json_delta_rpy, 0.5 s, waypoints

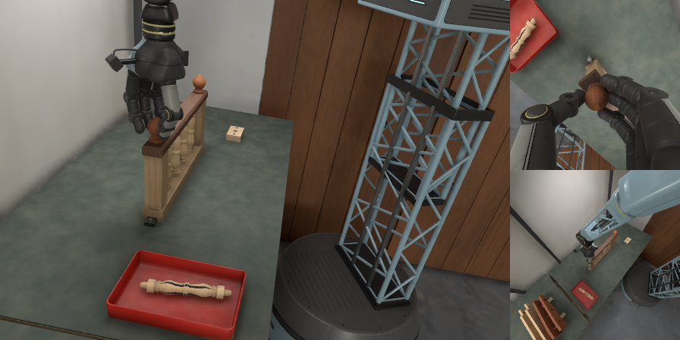R 737 189 235, 1 0 -100, 46 -89 1, 31, tips 0 -26 176, 30 17 176, 0 29 179, -30 16 176. Camera 773 954 571, -28 -83 -49, -96 25 13

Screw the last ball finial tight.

{"arm": {"position": {"x": -0.5, "y": -3.0, "z": 1.2}, "rotation": {"roll": 0.3, "pitch": 0.0, "yaw": -53.7}, "grip": 0.11, "thumb": {"thumb_x": 0.0, "thumb_y": 11.7, "thumb_z": -3.9}, "index": {"index_x": 0.0, "index_y": 1.0, "index_z": 0.0}, "middle": {"middle_x": 0.0, "middle_y": -13.4, "middle_z": -4.0}, "ring": {"ring_x": 0.0, "ring_y": 0.7, "ring_z": 0.1}}}
